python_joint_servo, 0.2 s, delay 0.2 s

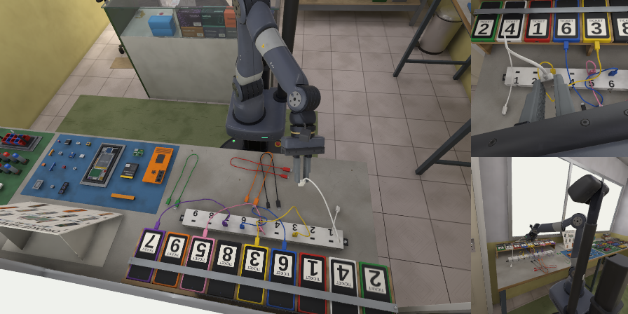R joints -32 14 90 -30 38 33, 536 218 249, 70 8 -71, 24 -96 13, 15. Torso joints 463. Base. Camera 891 130 908, -52 -14 -84, -14 99 -8
arm.servo_j([-0.559, 0.243, 1.579, -0.523, 0.657, 0.569])
arm.gripper.move(0.015)
torso.move(0.463)
base.move(0.000, 0.000, 0.000)

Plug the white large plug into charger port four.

arm.servo_j([-0.407, 0.439, 1.531, -0.592, 0.503, 0.768])
arm.gripper.move(0.000)
